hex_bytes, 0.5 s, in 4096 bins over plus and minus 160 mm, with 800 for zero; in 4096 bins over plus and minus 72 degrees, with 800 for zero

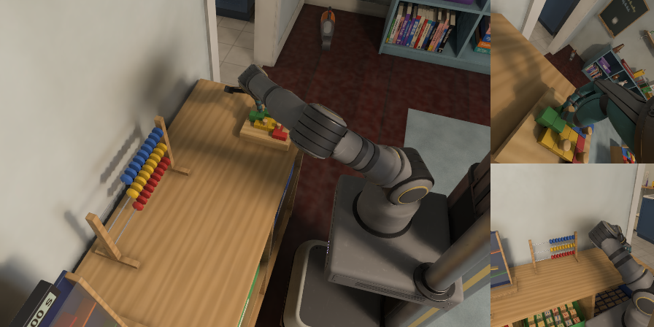R 55 823 853, 1 100 -3, 40 2 92, 5, tips 13 30 104, 20 47 105, 5 48 105. Base. Camera 897, 0 79 61, 100 0 0

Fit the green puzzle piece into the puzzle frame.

80180888E800800800FFF800800800800800800800800800800800800
